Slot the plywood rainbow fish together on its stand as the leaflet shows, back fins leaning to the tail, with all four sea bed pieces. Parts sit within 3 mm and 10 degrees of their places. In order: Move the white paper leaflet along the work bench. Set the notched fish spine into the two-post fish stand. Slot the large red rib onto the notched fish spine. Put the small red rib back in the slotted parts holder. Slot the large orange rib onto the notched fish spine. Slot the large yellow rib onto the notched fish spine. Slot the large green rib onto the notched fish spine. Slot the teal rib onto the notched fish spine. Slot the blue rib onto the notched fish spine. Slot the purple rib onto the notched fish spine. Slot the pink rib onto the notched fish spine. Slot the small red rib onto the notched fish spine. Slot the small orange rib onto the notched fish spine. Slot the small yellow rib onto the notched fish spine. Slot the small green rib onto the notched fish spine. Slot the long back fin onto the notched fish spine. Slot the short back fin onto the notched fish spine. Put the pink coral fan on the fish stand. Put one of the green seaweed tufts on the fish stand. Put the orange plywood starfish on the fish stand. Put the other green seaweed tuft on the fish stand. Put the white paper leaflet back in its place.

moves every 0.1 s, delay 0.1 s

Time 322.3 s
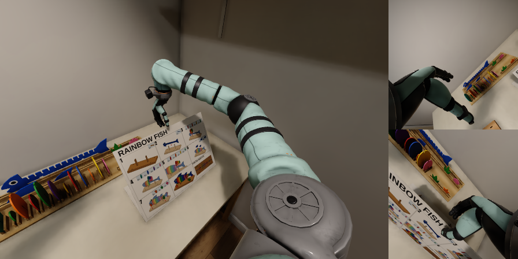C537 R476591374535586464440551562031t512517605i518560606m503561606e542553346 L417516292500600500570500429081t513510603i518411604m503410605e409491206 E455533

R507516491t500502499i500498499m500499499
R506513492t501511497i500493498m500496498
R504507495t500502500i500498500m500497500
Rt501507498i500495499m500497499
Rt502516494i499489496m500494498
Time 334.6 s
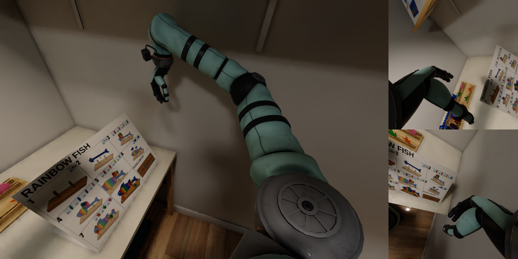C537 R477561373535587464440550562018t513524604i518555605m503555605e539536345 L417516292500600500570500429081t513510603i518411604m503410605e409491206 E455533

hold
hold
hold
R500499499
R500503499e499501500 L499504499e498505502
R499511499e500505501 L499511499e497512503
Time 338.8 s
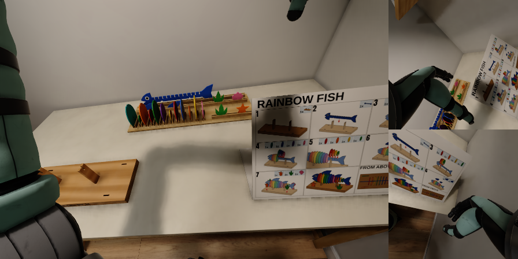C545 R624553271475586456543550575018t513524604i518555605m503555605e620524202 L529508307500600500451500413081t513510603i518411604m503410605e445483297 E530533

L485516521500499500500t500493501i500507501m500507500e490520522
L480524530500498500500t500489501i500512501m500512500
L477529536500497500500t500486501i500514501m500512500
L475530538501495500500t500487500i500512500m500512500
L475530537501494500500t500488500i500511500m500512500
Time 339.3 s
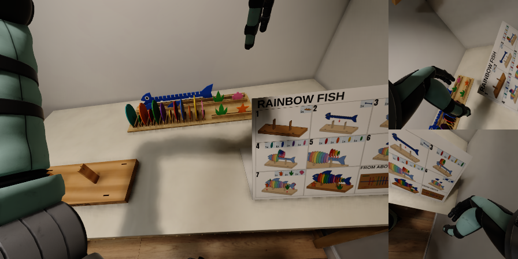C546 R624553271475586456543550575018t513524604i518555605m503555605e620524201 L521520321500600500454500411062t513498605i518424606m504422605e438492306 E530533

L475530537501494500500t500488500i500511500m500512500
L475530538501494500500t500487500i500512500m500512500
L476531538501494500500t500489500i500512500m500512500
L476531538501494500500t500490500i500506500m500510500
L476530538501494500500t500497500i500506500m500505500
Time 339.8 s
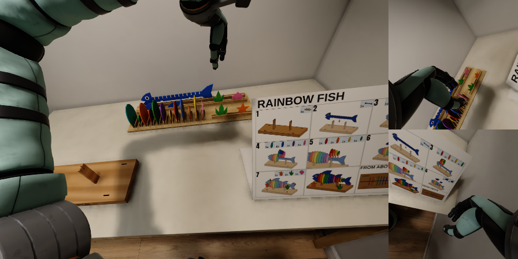C546 R624553271475586456543550575018t513524604i518555605m503555605e620524201 L508538343501600502465502406028t513481605i518441606m504440605e426505312 E530533

R499498499 L476530537501494500500t500497500m500503500
L476530537501494500500t500497499i500504499
L476530538501494500500t501489497i500508498m500504499
L476530538502494500500t500498500i500501500m500501500
L476530537502494500500t500494499i500504499m500503499
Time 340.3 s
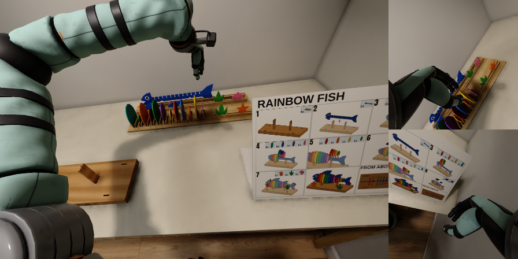C546 R624553271475586456543550575018t513524604i518555605m503555605e620524201 L495555365500600503476503403013t513473603i518449604m504446605e418515315 E530533

L476530537501494500500t499504501i500496501m500499500
L476530538501494499500
L477530538502494499500
L477530537502494500500e507512507
L477530537501494500500
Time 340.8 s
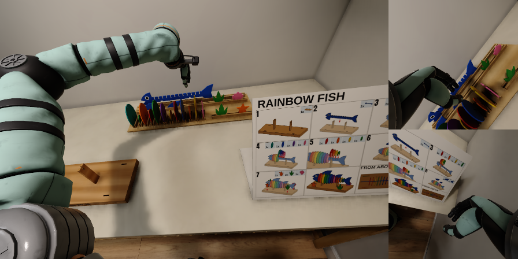C546 R624553271475586456543550575018t513524604i518555605m503555605e620524201 L482573386500600504487504401017t513475604i518446605m504446605e416525318 E530533

L477529538502494499500
L477530538502494499500
L477530538502494500500
L478529538502495500500
L479528536501496500500
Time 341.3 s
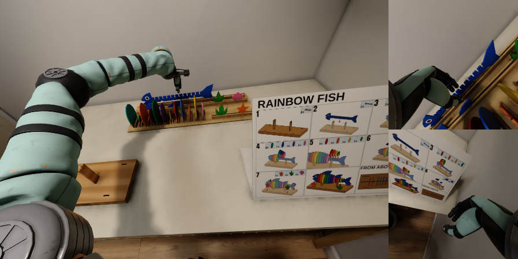C546 R624553271475586456543550575018t513524604i518555605m503555605e620524201 L469591408500600506498506400018t512476604i518446605m504445605e422534322 E530533

L483522528501497500500
L489515520
L495507510
hold
hold
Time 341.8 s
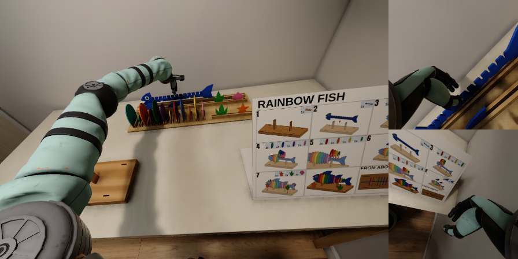C546 R624553271475586456543550575018t513524604i518555605m503555605e620524201 L462601420499600506501506400018t512476604i518446605m504445605e432545326 E530533

hold
L500498498
hold
L500497497
L500496496
hold
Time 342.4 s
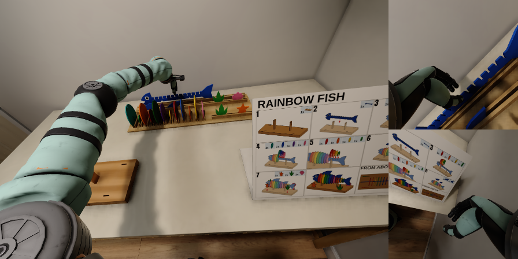C546 R624553271475586456543550575018t513524604i518555605m503555605e620524201 L462600420499600506501506400018t512476604i518446605m504445605e432545326 E530533

hold
hold
L501509499t500497500i500503500m500503500
L502519499500500499500t501492498i500506498m500502499
L502521499t500499500i500502500m500501500
L501517499t501494499i500505499m500502500
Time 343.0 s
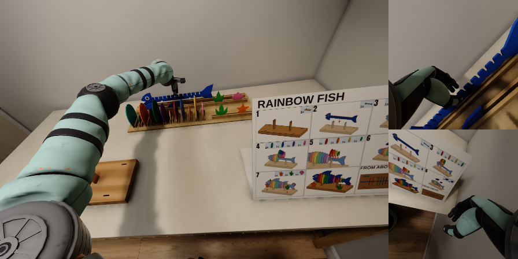C546 R624553271475586456543550575018t513524604i518555605m503555605e620524201 L463604420500600506501506400013t513473604i518448605m504447605e433547326 E530533

L501509498t502485494i499510496m500505498
Lt500501500i500501500m500500501
L499498498t500493498i500505499m500503499
Li500506498
Lt501492498i500506498
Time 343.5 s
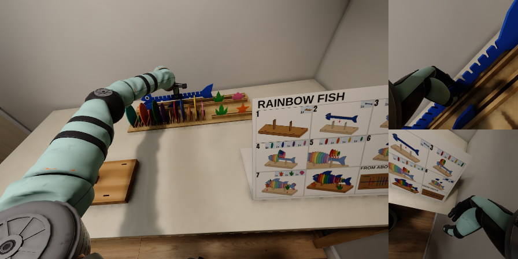C546 R624553271475586456543550575018t513524604i518555605m503555605e620524201 L463610420500600506501506400004t514467602i517452604m504450604e435550326 E530533

Lt500496499i500504499m500501500
Lt500498500i500503500
Lt500499500i500502500m500500501
Lt500499500
hold
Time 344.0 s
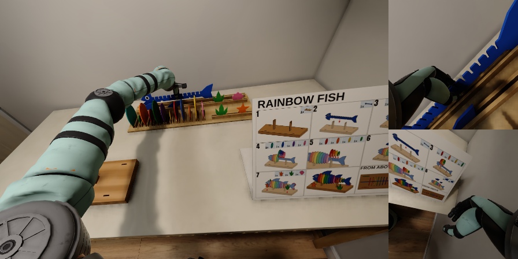C546 R624553271475586456543550575018t513524604i518555605m503555605e620524201 L463610420500600506501506400002t513467603i518453605m504451604e435550327 E530533

hold
Lt500499500
L500496498
L500493498
L499486498
L499479497
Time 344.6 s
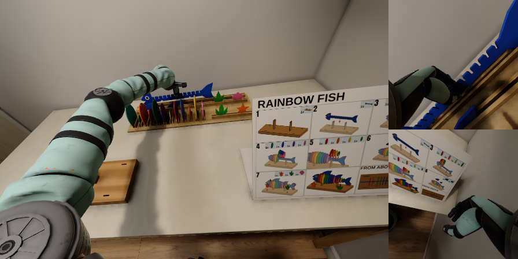C546 R624553271475586456543550575018t513524604i518555605m503555605e620524201 L463609420500600506501506400003t513467604i518453605m504451605e435550326 E530533

L500469497
L500459496t501498500e498480499
L499454491e492474497
L497452483500501500500m500501500
L495460470499504500500
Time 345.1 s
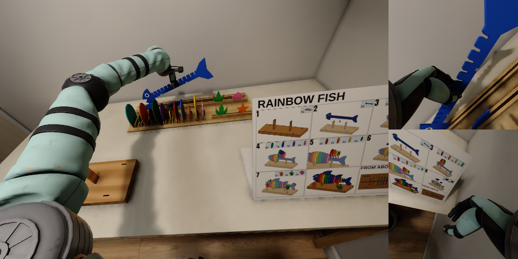C546 R624553271475586456543550575018t513524604i518555605m503555605e620524201 L462588418500600507501507400003t513467604i518453605m504451605e430539325 E530533

L494470459499507500500
L493482452500508500500t500497499
L492492448499508500500
L492496447499509500500m500501500
L493496447499509500500
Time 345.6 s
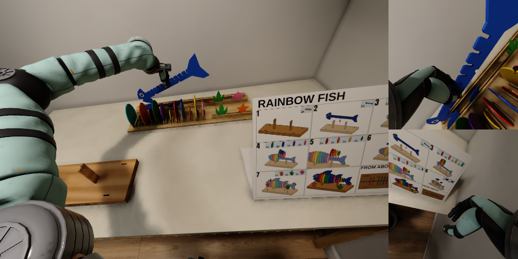C546 R624553271475586456543550575018t513524604i518555605m503555605e620524201 L459577394501600507488507401002t513467604i518454605m504452605e407528314 E530533

L494496448499508499500t501497499
L493497447499508500500
L493498447498509500500
L493499448498509500500
L493509451499508500500
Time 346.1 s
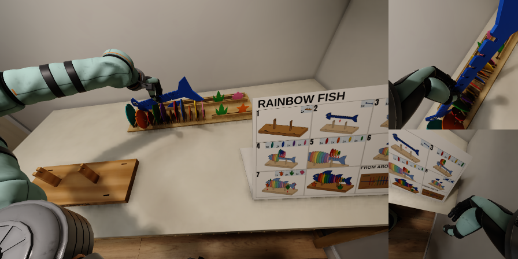C546 R624553271475586456543550575018t513524604i518555605m503555605e620524201 L455576366502600507472507404002t513468604i518454605m504452605e390525297 E530533

L494521456499507500500
L496534469
L498541482499502500500
L499536491
L499526496
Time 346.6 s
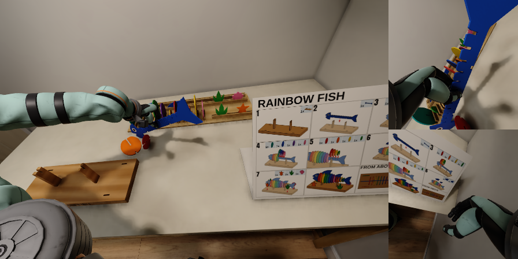C546 R624553271475586456543550575018t513524604i518555605m503555605e620524202 L453592349502600506464507407002t514467604i518454605m504452605e383524287 E530533

L499513498
hold
L500498499
hold
hold
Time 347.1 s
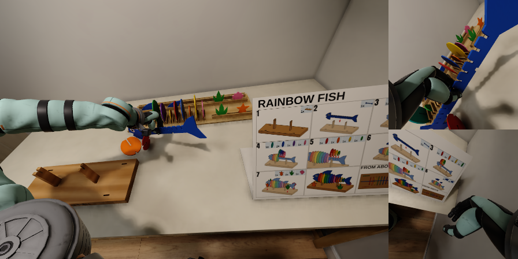C546 R624553271475586456543550575018t513524604i518555605m503555605e620524202 L453598349502600506464506407002t514467604i518454605m504452605e384525289 E530533

hold
L500498500
hold
L500499500
hold
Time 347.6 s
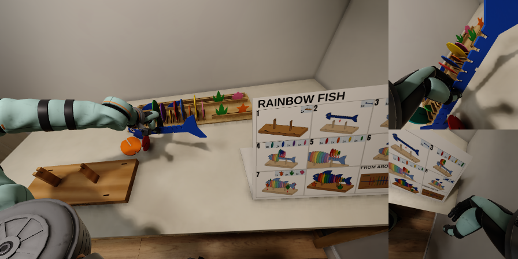C546 R624553271475586456543550575018t513524604i518555605m503555605e620524202 L453598349502600506464506407002t514467604i518454605m504452605e384525289 E530533

hold
L499498499
hold
hold
hold
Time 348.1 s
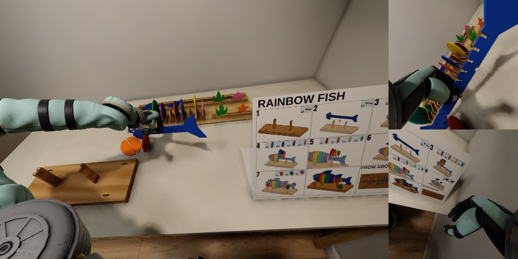C546 R624553271475586456543550575018t513524604i518555605m503555605e620524202 L453598349502600506464506407002t514467604i518454605m504452605e384525290 E530533

hold
hold
R499495498 L500495499
R499488498501500500500e497489500 L500488498e501491501
R499480497e496480499 L499480498501500499500t499497499m500499500e501482501
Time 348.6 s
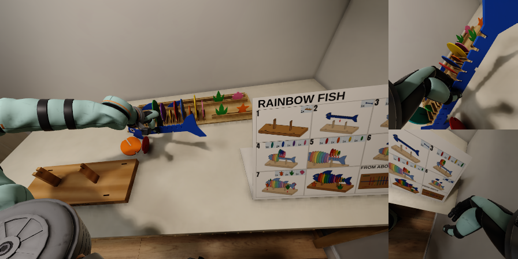C546 R624552271475586456543550575018t513524604i518555605m503555605e620524201 L453597349502600506464506407002t514467604i518454605m504452605e384525289 E530533

R498474496501500499500e494475500 L499475498e500478502
R498472497e494474502 L499472498e500478502
R500475499e494475504 L499474499t500497499m500502499e500480502
R501479501e494477503 L500478500e501482503
R500482500e495479503 L501481500e501484503
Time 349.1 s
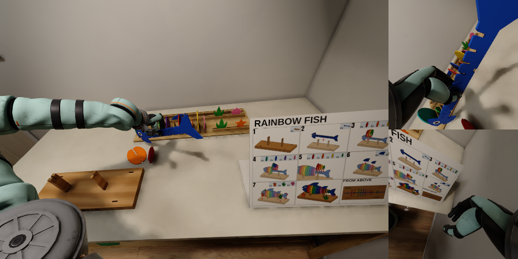C542 R628553277476587457544549575018t513524604i518555605m503555605e621526208 L458598357503600507464507407002t513467604i518454605m504451605e388529297 E530533

R500481500e495481502 L500481500e500486502
R500483499e496483503 L500482499m500501500e500488502
R500484498500500500500e496483502 L499483499e500489502
R499483499e496483503 L500483499e500489502
R500483500e496483504 L500483499e500490502
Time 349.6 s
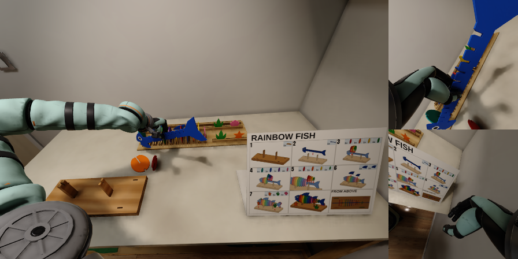C540 R631556282475587457544549575018t513524604i518555605m503555605e621527213 L461601363503600506463507407002t513467604i518453605m503452605e391533303 E530533

R500485500e496483504 L500484499e500491502
R500490500500500500500e497486503 L500489500e500493503
Re498493503 L500496500499500500500e500499504
R501499499500500500500 Le501504503
R501500499 L500499499
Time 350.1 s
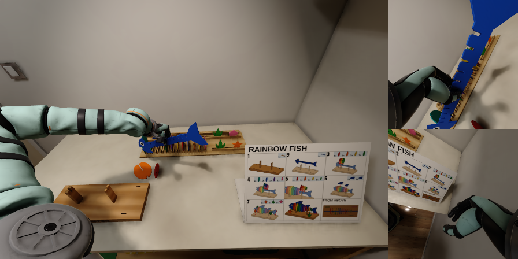C538 R634561287475587457544550575018t513524604i518555605m503555605e622528217 L464606367503600505463506407002t513467604i518453605m503452605e393538308 E530533

hold
Li499503499m500499500
R499497498
hold
Lt501498499m500502499 B502499507
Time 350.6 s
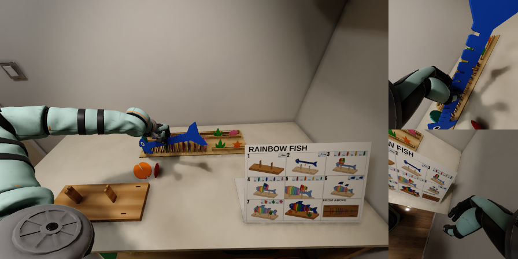C538 R634561287475587457544550575018t513524604i518555605m503555605e622528217 L464606367503600505463506407002t513467604i517454605m503451605e393538307 E530533

B505498520
B509496534
B512495547
Li500502500m500500501 B515494557
Li500501500m500501500 B517494564
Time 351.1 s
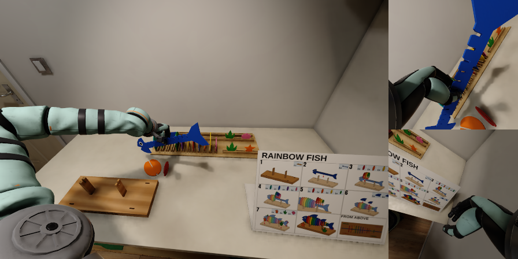C538 R634561287475587457544550575018t513524604i518555605m503555605e621528214 L464606367503600505463506407002t513468604i517454605m503453605e395538310 E530533

B518494569
R499497498500500500500 B518493572
B518493571
R499498498 B517494566
B515494559
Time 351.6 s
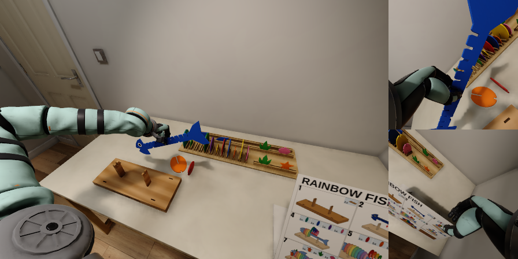C538 R634561287475587457544550575018t513524604i518555605m503555605e621528213 L464606367503600505463506407002t514467604i517454605m503453605e394538309 E530533

Li500502499m500499500 B513495550
B510496539
B506497525
B502499511
hold
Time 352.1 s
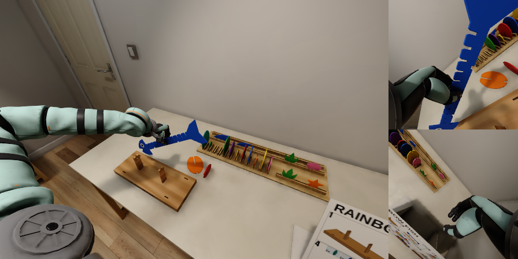C538 R634561286475586456544550574018t513524604i518555605m503555605e622528216 L464606366503600505463506407002t514467603i517454605m503452605e393538307 E530533

hold
hold
hold
hold
Le500505501
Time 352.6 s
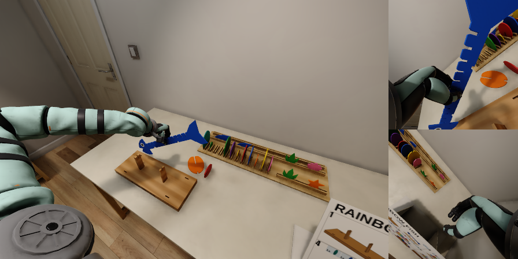C538 R634561287475587457544550575018t513524604i518555605m503555605e622528217 L464606367503600505463506407002t514467603i517454605m503452605e393538308 E530533

Le496512499
Le495519499
Le495523499
Le496525499
Le497532499
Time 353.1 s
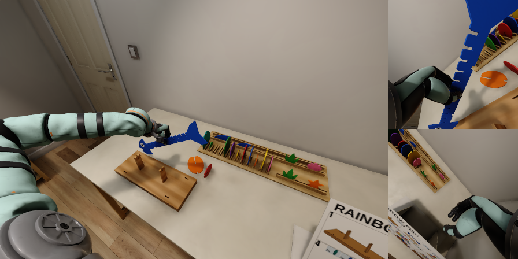C538 R634561287475587457544550575018t513524604i518555605m503555605e622528217 L464606367503600505463506407002t514467603i517454605m503452605e391545307 E530533

L501498499e496541497
Le499550496
Le505557496
Le511561495
L500498500e519562495
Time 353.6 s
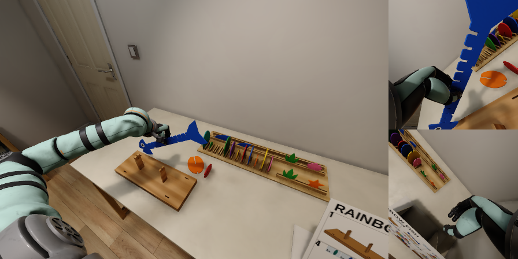C538 R634561287475587457544550575018t513524604i518555605m503555605e622528217 L464606367503600505463506407002t514467603i517454605m503452605e390568305 E530533

L500498500e527560495
Le534557495
Le542553495
Le549548495
Le555542496
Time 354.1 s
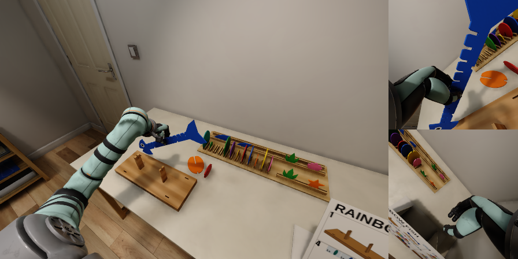C538 R634561287475587457544550575018t513524604i518555605m503555605e622528217 L464606367503600505463506407002t514467603i517454605m503452605e405600300 E530533

Le560535497
Lt499497500m500501500e564527497
Le555517498
hold
hold
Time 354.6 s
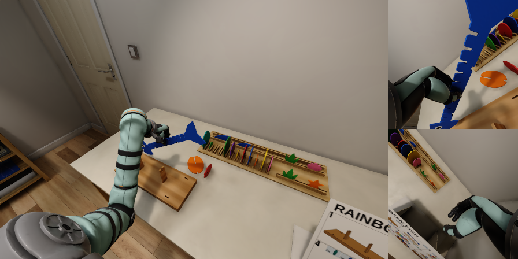C538 R634561287475587457544550575018t513524604i518555605m503555605e622528217 L464606367504600505463506407002t513467604i517454605m503452605e435617297 E530533

hold
hold
L498486498501500502500e504496508
L495477497502500504500
L490481495504501508500
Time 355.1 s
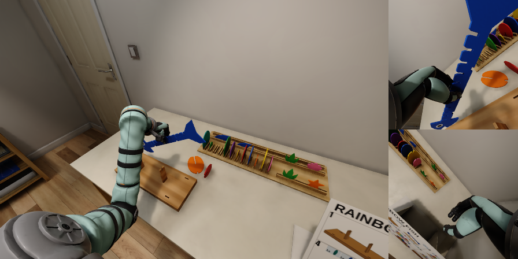C538 R634561287475587457544550575018t513524604i518555605m503555605e622528217 L463602366501600506463506407002t513467604i517454605m503452605e438617299 E530533

L485491492506501513500
L478503489508501516500
L474512487508501516500
L474517488507501516500
L477521490507501516500
